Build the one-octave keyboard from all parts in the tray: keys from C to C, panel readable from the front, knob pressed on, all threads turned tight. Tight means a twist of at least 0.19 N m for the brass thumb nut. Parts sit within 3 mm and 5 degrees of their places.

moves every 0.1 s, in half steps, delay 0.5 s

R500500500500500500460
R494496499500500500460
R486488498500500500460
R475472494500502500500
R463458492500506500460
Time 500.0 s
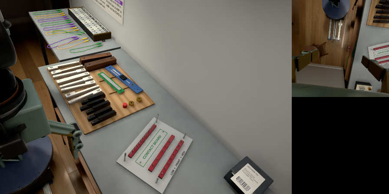C543 R454620300500600500582500557176e407434339

R449444489500510500460
R435434487500512500460
R434432485502512502460
R440438486502512502460
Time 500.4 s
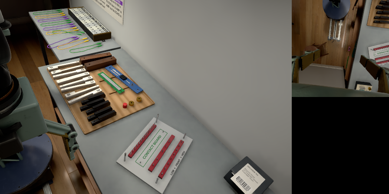C543 R452618300500600500582500557159e406433340

R451450490501510504460
R459460491499506504460
R471470493499502504460
R481480495500500502470
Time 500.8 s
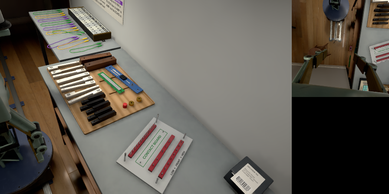C543 R440605298501600499586499551110e394424343

R490488496502500502500
R496496499
hold
hold
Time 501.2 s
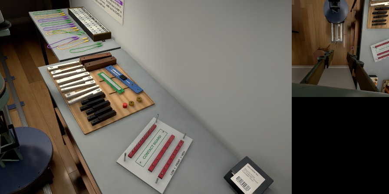C543 R430595295501600500589499546052e382417348

hold
B500500502
B502500506
B504500513
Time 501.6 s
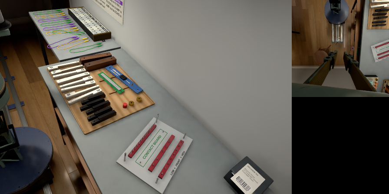C543 R428593295500600500589500546029e379416349

B506500520
B508500526
B510500533
B512499539
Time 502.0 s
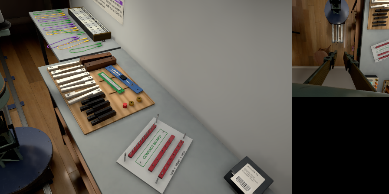C543 R429593295500600500589500546029e380416349

B514498545
B516498550
B519498555
B521496560
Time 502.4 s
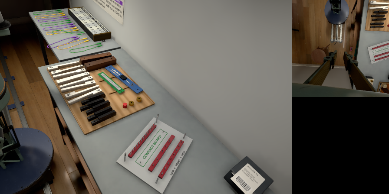C543 R437593300500600500586500552029e384416350

B523494566
B525493570
B527492573
B528489577
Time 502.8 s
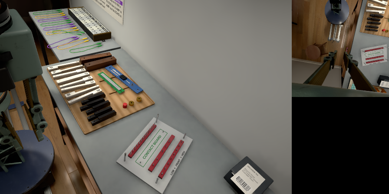C543 R455593311500600500578500563029e395416354

B529486580
B530485582
B530482584
B529479586
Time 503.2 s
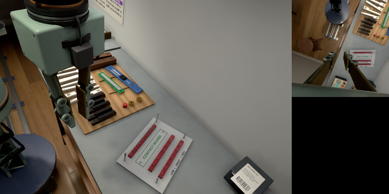C543 R477593329499600500564501577029e409416359

B529477586
B528475587
B526473588
B524472587
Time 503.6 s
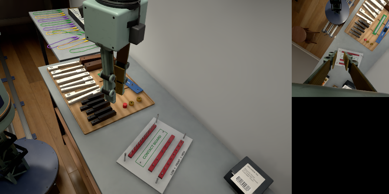C543 R497593353499600499544501590029e424416367

B522471586
B519470584
B517470582
B514471579
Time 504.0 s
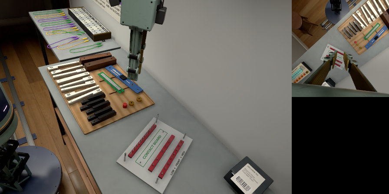C543 R509593380499600499520501598029e435416375

B511472577
B509474573
B508475569
B505477565
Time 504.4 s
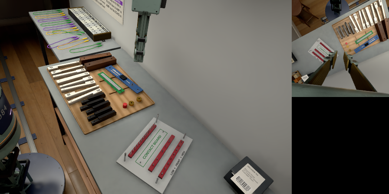C543 R510593406500600499494501600029e441416384

B503479561
B503481556
B502483550
B500486544
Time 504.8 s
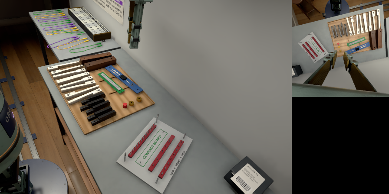C543 R503593428500600499472501596029e441416391

B500488538
B500490532
B499492526
B499495520
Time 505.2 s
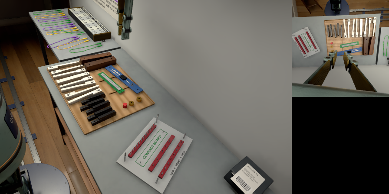C543 R493593444500600499456501590029e437416396

B500497513
B500498506
hold
hold
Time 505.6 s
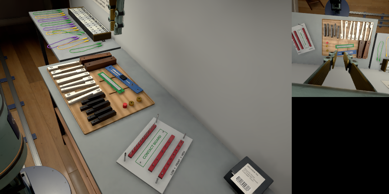C543 R484593451500600499447501584029e434416398

hold
hold
hold
R500504500
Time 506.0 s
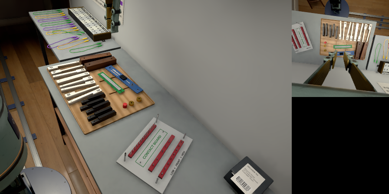C543 R480593454500600500444500583029e432416399

R500510500e500510500
R500520500e498522500
R500532500e498532498
R500540500e500540500
R500548500e502544502
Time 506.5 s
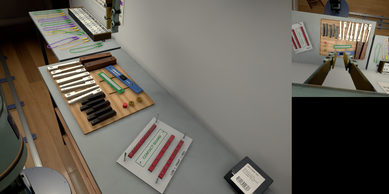C543 R480593454500600500444500583029e432416399

R500554500e505548507
R500550500e503546505
R500542500e500542500
R500538500e498540498
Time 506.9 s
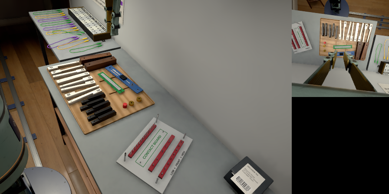C543 R480597454500600500444500583029e433420399

R500542500e498542500
R500544500e500544500
R498544500e500544500
R500542500e498542500
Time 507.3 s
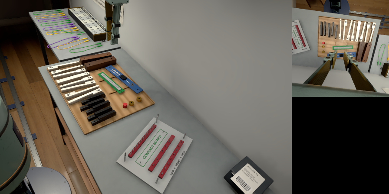C543 R480608454500600500444500583029e434430400

R500542500e500542500
R500540500e500540500
R500538500e498540500
R500542500e500542500
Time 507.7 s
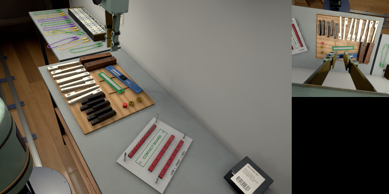C543 R480617454500600500444500583029e433439400

R500542500e500542500
R500540500e498542500
R500542500e500542500
R500542500e500542500
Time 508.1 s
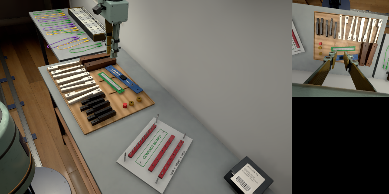C543 R480626454500600500444500583029e433448400

R500544500e500542500
R500540500e498540498
R500540500e498542498
R500540500e498542498
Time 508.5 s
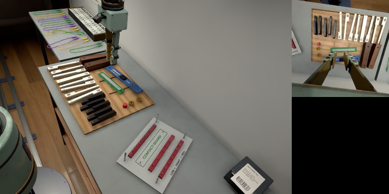C543 R480635454500600500444500583029e433456400

R500538500e496540497
R500532500e495538493
R500520500e495528495
R500510500e498514498
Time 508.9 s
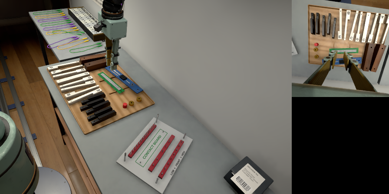C543 R480643454500600500444500583029e433465400

hold
hold
R499510504500514500497
R496518510500530500500
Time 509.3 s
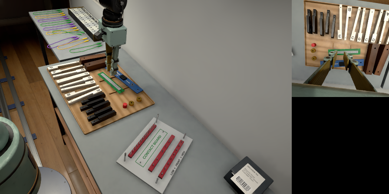C543 R480652454500600500444500583029e433474399

R496520513500548500500
R496518512500562500500
R496516510500570500500
R496516510500570500500
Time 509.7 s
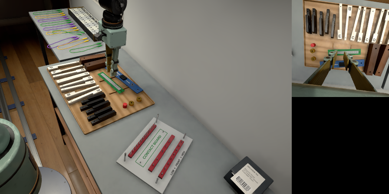C543 R480653454500600500444500583029e432476399

R496516510500570500500
R498518510500568498500
R498518510500568498500
R496516510502568500500
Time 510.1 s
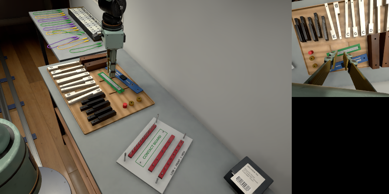C543 R480656456500600500474500596026e434478402

R496518510502568500500
R497522508500562500500
R497524506500538500500
R500522502
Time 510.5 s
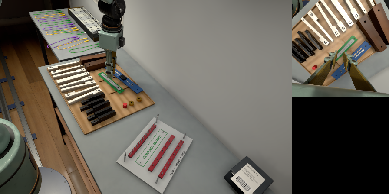C543 R479660458500600499525501597026e435480406

R500512500502502500500
hold
hold
hold
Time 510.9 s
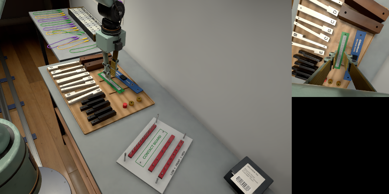C543 R478664460500600500568500573026e437482409

hold
R500504500
R500510500
R500512502
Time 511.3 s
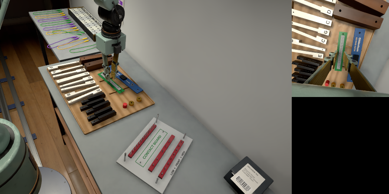C543 R478667460500600500572500569026e438483411

R500512500
R500510500
R500510500
R500510500
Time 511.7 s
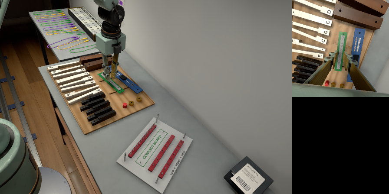C543 R478667460500600500572500569026e438483411

R500512500
R500512500
R500510500
R500508500
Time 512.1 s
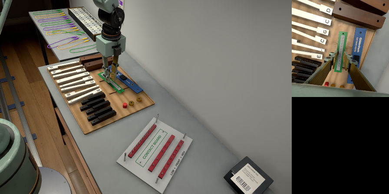C543 R478670461500600500572500569026e440485412

R500508500
hold
R500500500
hold
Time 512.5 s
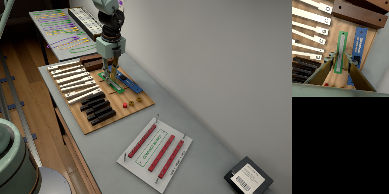C543 R478672461500600500572500569026e441486414

hold
hold
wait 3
R500500500500500498490
R500500500500500498490
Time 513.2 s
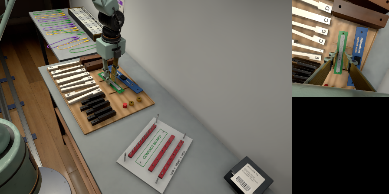C543 R478673461500600500572500569026e441486414

R500500500500500500486
hold
R500500500500500500493
hold
R500500500500498500494
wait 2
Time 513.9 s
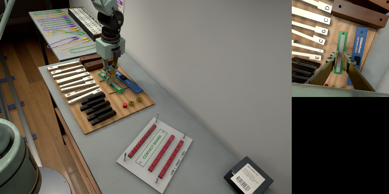C543 R478673461500600500572500569017e441486414

hold
hold
R500484500
R500466498500502500500
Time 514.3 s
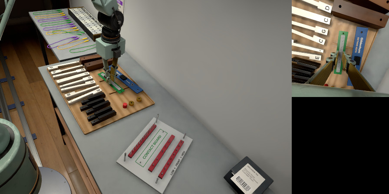C543 R478673461500600500572500569016e441486414

R504442490
R511426482500506500500
R523424459498512502500
R537436437498520502500
R551458415498532502500
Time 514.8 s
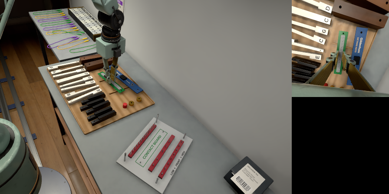C543 R478671461500600500572500570016e440486414

R559474400498540500500
R564490393498544500500
R563498389496548499500
R563502389494548497500
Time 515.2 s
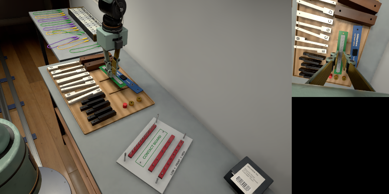C543 R482656454501600500576499565016e435478403

R563502391494546497500
R563502389494546497500
R563502389494548499500
R563502391494548499500
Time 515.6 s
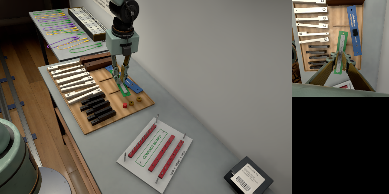C543 R494651434499600502592500540016e438474388

R565502391494548499500
R565502389494548497500
R563502389494546497500
R563510389494544497500
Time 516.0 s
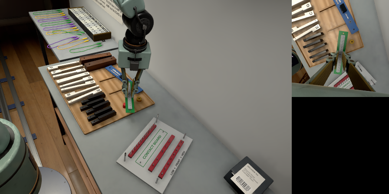C543 R507651410499600502600501506016e444473376

R563520393494540499500
R556538408494530499500
R543554426494520497500
R528564452
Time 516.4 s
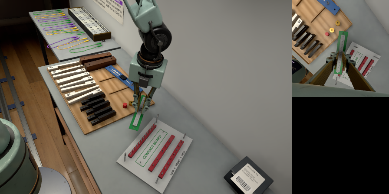C543 R521651388499600502596502471016e451474365

R514560474494504497500
R506548491
R500532498
R498516500
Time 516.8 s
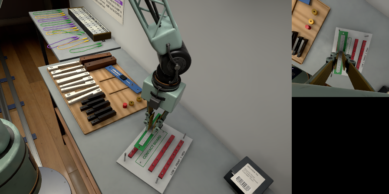C543 R533656367498600502585503448016e461478355

hold
hold
hold
hold
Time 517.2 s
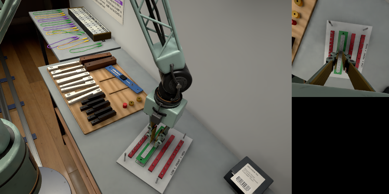C543 R536668362499600500584501445016e472484353

R502504500
R502506500
R500510500
R498510500
R500510500500500498500
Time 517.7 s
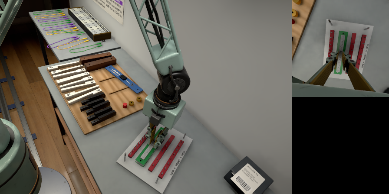C543 R535669362500600500584500445016e473485354

R500510500
R500510500
R500508500
hold
